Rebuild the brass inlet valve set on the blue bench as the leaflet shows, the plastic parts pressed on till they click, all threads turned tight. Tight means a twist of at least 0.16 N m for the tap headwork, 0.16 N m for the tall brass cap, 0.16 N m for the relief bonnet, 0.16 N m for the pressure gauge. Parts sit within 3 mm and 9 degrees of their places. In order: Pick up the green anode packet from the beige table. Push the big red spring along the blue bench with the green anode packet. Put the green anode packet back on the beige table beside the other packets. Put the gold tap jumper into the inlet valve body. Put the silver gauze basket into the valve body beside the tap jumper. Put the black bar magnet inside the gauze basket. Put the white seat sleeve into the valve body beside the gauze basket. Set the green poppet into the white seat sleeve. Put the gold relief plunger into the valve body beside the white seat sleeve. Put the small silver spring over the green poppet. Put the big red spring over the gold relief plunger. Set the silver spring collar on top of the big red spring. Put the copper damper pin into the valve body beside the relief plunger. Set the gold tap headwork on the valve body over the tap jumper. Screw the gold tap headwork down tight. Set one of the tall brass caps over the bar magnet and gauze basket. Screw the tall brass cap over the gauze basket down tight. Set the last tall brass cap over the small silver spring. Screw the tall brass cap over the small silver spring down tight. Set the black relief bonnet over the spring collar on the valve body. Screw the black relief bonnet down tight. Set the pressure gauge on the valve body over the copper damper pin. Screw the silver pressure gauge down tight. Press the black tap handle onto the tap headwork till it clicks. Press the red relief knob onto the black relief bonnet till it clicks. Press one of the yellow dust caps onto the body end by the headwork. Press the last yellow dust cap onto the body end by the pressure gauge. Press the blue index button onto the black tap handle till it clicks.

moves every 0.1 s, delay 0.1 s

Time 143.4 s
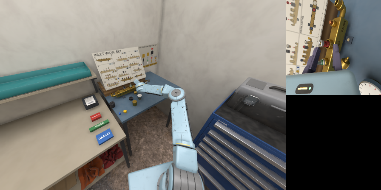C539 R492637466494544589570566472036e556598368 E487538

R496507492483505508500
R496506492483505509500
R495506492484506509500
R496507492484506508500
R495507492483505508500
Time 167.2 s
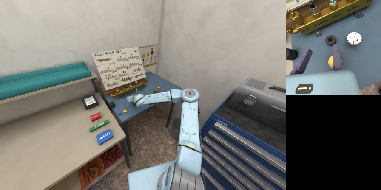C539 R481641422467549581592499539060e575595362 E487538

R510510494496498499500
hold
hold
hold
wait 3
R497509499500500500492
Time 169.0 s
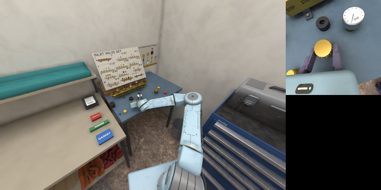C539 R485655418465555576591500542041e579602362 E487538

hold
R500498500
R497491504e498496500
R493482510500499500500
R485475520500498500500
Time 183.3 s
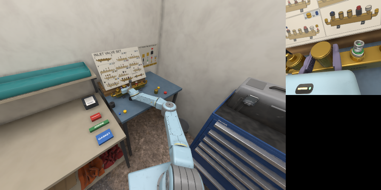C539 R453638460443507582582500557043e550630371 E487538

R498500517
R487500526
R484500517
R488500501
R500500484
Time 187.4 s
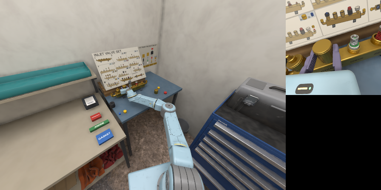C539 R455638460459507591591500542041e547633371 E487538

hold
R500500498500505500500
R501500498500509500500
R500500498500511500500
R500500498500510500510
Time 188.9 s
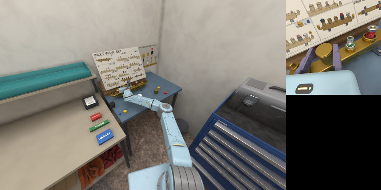C539 R456633459475507597597500525051e542633372 E487538

R534487499499492502500
R545500497498489502500
R553505497498487502500
R553506496498487502500
R554507497498488502500
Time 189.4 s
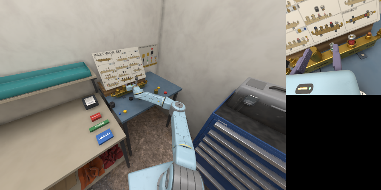C539 R475628458460508591592504539060e566628369 E487538

R554508498497489502500
R553509501494494499500
R553511504491501496500
R552513507489506494500
R549514508487510493500
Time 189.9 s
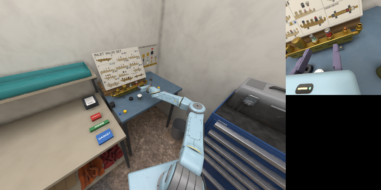C539 R504632458449517585586507550060e590619359 E487538

R549514509487512492500
R549514509487512492500
R549515509487512492500
R546513507487511492500
R537514505490509494500
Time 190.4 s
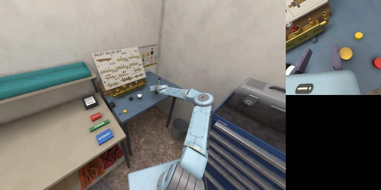C539 R530640463471542586595504530060e590596355 E487538

R524512504494506496500
R512510502496503498500
hold
R500501499
hold
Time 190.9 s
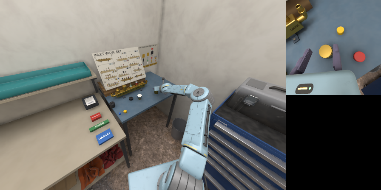C539 R542645465482553583598500521060e585587355 E487538

hold
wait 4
R499501500
hold
hold
hold
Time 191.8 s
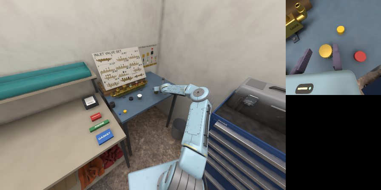C539 R542646465482553583598500521060e585587355 E487538

R497508500500500500492
R495517499
R496522499
R499520500500500500492
R499512500
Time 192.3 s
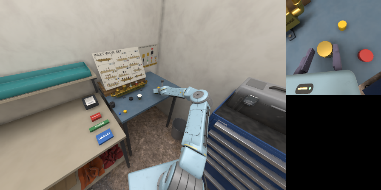C539 R540653465482553583598500521050e586593356 E487538

R499504500
R499500499
hold
hold
R499500500500500500460
R500500500500500500460
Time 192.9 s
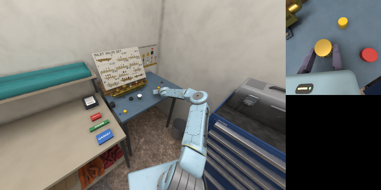C539 R540655465482553583598500521045e587596357 E487538

R500500500500500500460
R500500500500500500490
R499499500500500500490
R493492501500499500490
R484483502500498500500e490488501
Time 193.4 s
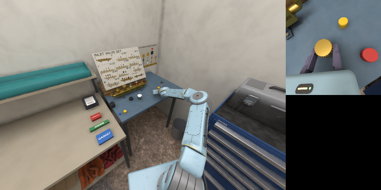C539 R539654465482553583598500521040e587596357 E487538

R469477503500496500500
R456475503500494500500
R450475504500494500500
R450475504500494500500
R450475504500493500500e463484505
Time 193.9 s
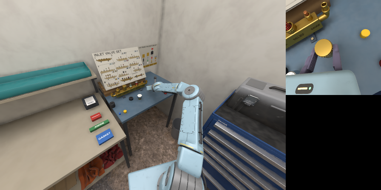C539 R519642466475553581595500530040e574586359 E487538

R450474504501493500500e465488504
R451475504501493501500e467493505
R449475504500493501500e471500506
R451476504500493500500e476508508
R450476504500493500500e476514509
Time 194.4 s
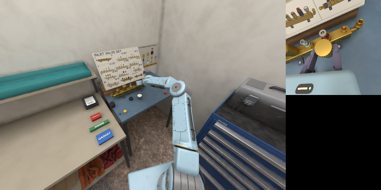C539 R491629468464553577591500542040e555581362 E487538

R451478504500494500500e473516509
R452482504500494500500
R468500503501496500500
R486517501501498500500
R498515501
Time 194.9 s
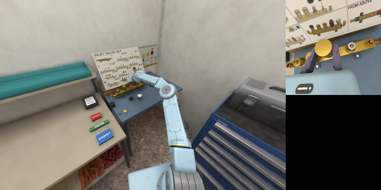C539 R470623469457553573586500551040e541589366 E487538

R499505500
hold
hold
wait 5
R501499500
hold
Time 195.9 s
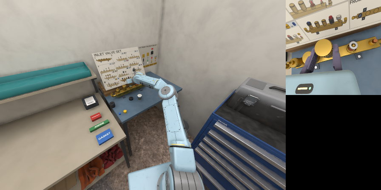C539 R469626469457553573586500551040e540591367 E487538

hold
hold
R501504499500500501500
R502508499
R502511500
R501511500
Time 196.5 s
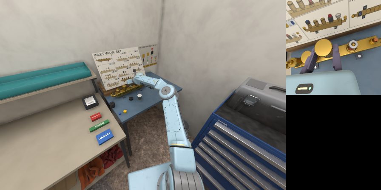C539 R470628469457553573586500551040e541591367 E487538

R500512500
R500512500
R500512499
R500511499500501500500
R500506499500506500500
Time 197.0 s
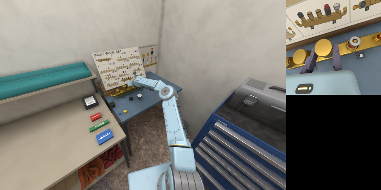C539 R470634469457553573586500551040e541593368 E487538

R501502498499511500500
R501500498500511500500
hold
hold
hold
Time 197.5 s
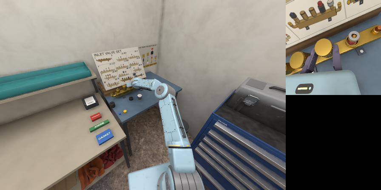C539 R470636469467553578592501539040e535587365 E487538

R502501500500500500510
R503500501500500500506
R503500502503499501500
R500501501506497503500
R499503500507496504500
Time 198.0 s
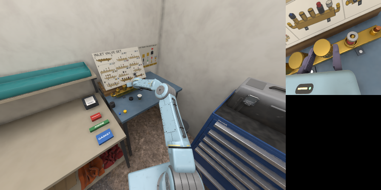C539 R471636469466551579592500539046e535587365 E487538

R500503500507496504500
R499503500507496504500
R499501500508495504500
R499501501511494505500
R500502501513493507500
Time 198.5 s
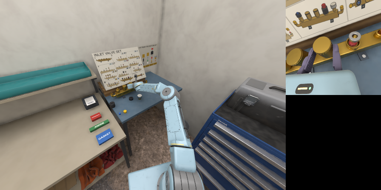C539 R471637469456537582589502546046e545595368 E487538

R500502502514493508500
R500501502514493507500
R499501501512494506500
R501502501509496504497
R503501502505498502500
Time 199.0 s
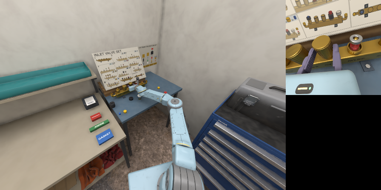C539 R470637470443512581582501557046e558623371 E487538

R502501506
R494501518
R485501526
R484501515
R490500497
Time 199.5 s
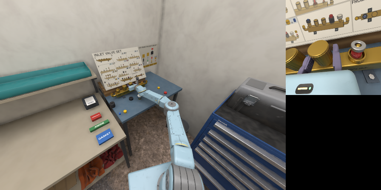C539 R467638476441507580581500559045e550628372 E487538

R503500481
R512500474
R514500484
R508500502
R497500519
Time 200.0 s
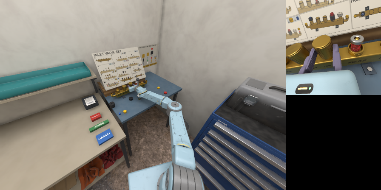C539 R470638470442507581581500558043e558629371 E487538

R486500525
R484500516
R490500498
R502500481
R513500474
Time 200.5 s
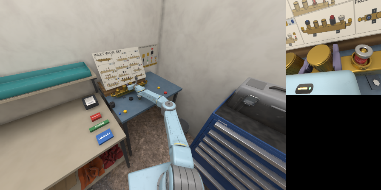C539 R465638476442507581581500558043e548628372 E487538

R514500484
R509500501
R497501519
R486501525
R484500515
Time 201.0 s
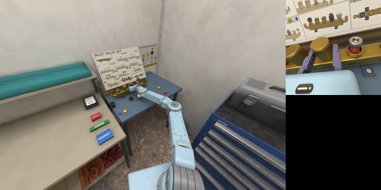C539 R469638473441507580581500559045e555629371 E487538

R490500498
R503499481
R513500474e536500496
R514500484e526500496
R509500502e505499500
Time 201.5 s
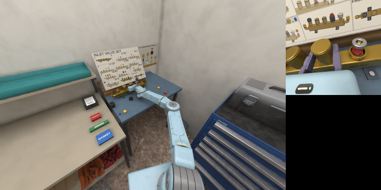C539 R468638471442507581581500558043e556629371 E487538

R497500519e480500503
R486500525e462500506
R484500515e471499503
R490500498e493500501
R503499481e523500497
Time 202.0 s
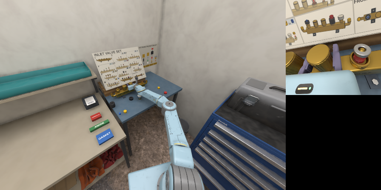C539 R466638476441508581581500559043e548628372 E487538

R513499473e538500495
R514499484e525499497
R509499502e506498499
R497501519e480502503
R486502526e462503504
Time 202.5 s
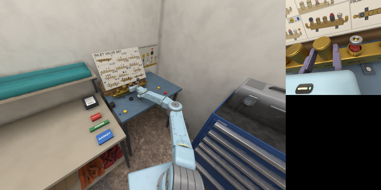C539 R470637471441507581581500559044e558628371 E487538

R484501515e470499504
R490501497e494498501
R503499481
R512498474
R514498484
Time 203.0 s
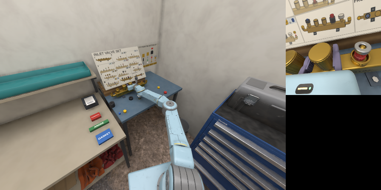C539 R467637473442508581581500558043e552627371 E487538

R509499501
R497500519
R486501526
R484501515
R490500497
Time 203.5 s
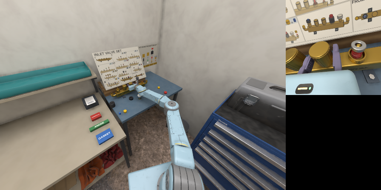C539 R467637476441507580581500559044e550627372 E487538

R503499481
R511499473
R508499479
R499499490
hold
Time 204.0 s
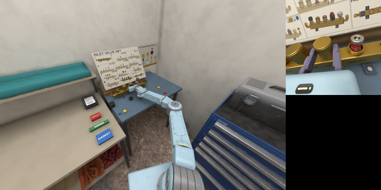C539 R469637469442508581582500558043e558628371 E487538

hold
R501499501
R504499507
R497500519
R486500526
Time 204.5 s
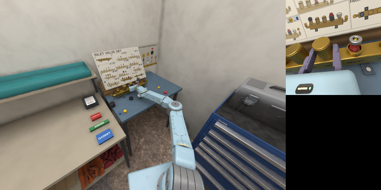C539 R470637471441507581581500559045e558628371 E487538

R484500516
R489500499
R502500482
R512500473
R514500482
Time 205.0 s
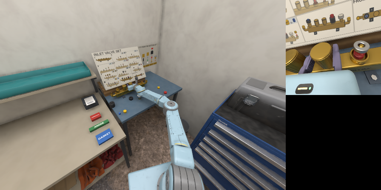C539 R467637472442507581581500558043e551628371 E487538

R509500500
R498500518
R487500525
R484500516
R489500500
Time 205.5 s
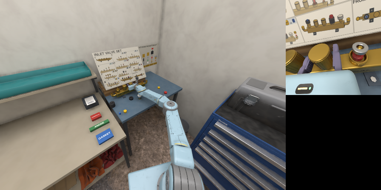C539 R466637476441507580581500559043e551628372 E487538

R501500482
R512500473
R514500482
R510500500
R498500517
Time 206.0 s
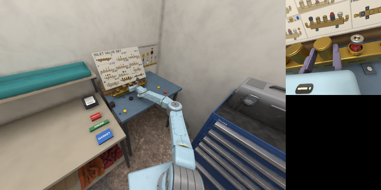C539 R470637470442507581581500558043e558628371 E487538

R487500525
R484500516
R489500500
R502500483
R512500473e536499496
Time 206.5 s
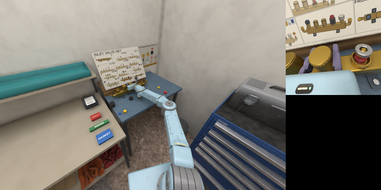C539 R465637475442507581581500558043e548628372 E487538

R515499481e529500496
R510499498e510501498
R499501516e484500503
R487500526e462499506
R484500518e468499504
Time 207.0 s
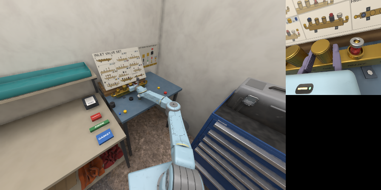C539 R468638474441508580580500559045e555629371 E487538

R489501501e489501501
R501499483e517500499
R512499473e537500495
R515500481e529502496
R512499496e515501497
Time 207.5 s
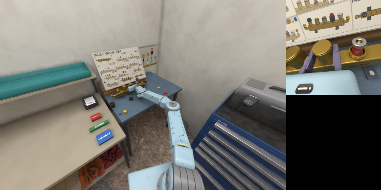C539 R469638471442508581582500558043e554628371 E487538

R500500514e487501502
R487501525e464500505
R484500518e468499503
R487501502e487501501
R501500484e516501499
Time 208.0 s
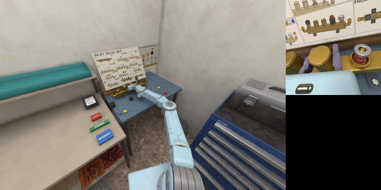C539 R465638476441508581581500559043e548629372 E487538

R512500473e536501496
R515498481e531500495
R499499499500500500500
hold
hold
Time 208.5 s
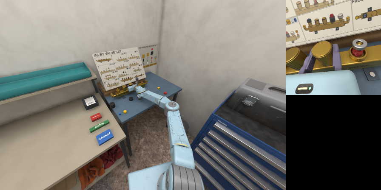C539 R468638473443508581582500558043e553629371 E487538

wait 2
R499500498500496500503
R500500497501492500500
R500500497501491500500
R500501498500492500500
R500501497500495500500
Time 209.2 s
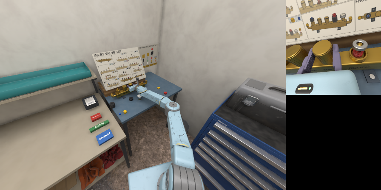C539 R468638472435507576576500565046e554629371 E487538

R499500497
R498500498500500500460
R498500498500500500460
R498500498500499500460
R498500498500499500490
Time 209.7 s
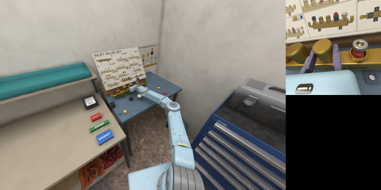C539 R468639472433507573574500568041e555629371 E487538

R498500498500500500490
R498500498500500500490
hold
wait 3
R499500498500503500500
R499500498500507500500
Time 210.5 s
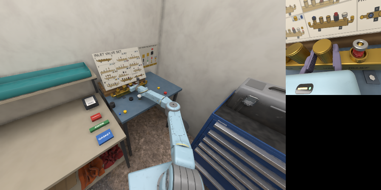C539 R468639472433507574574500567041e555629371 E487538

R500500498500510500500
R500500498500510500500
hold
hold
hold
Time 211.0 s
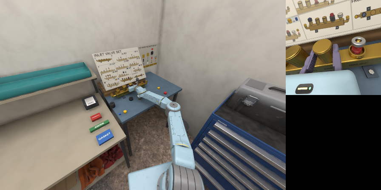C539 R468639471442507581582500558041e555630371 E487538

R499500498501505500500
R500500498501509500500
R500500498500510500500
R500500498500509499500
R499500498500505499500
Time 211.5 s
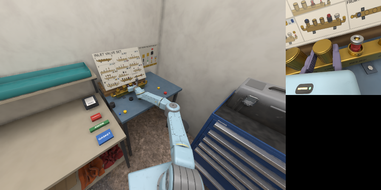C539 R469639471452507588588500548040e554631371 E487538

R499500498500502500500
hold
hold
R499500498500504500500
R500500498500509500500
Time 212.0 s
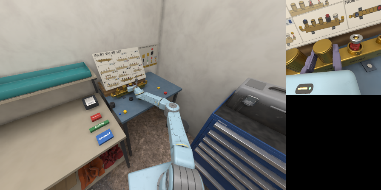C539 R469639471456507589590500544040e554631371 E487538

R500499497500512500500
R500499497501513499510
R500499498501509499507
R499500499500504500500
hold
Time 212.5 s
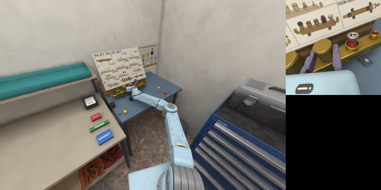C539 R470639470470507595595500531040e551633371 E487538

hold
hold
R498500499500500500503
R499500499
R500498500
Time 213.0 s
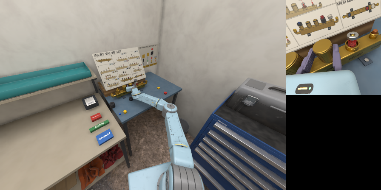C539 R470639470470507595595500530050e550634371 E487538

R500489500
R500478500
R500467499
R497465496500500499500
R489480482496499498500
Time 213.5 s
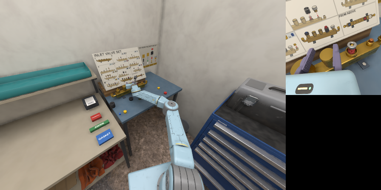C539 R470628470470507595595500530050e551628372 E487538

R479497467492497497516
R474507459490496496500
R473511458489496496500
R472513457489496496500
R473512458489496496500
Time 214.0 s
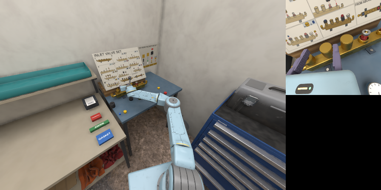C539 R458628451466524591593499536066e552619371 E487538

R472512457489496496500
R473511457489496496500
R473512458489496495500
R473512457489496495500e482490500
R472512456489496496500e480492500
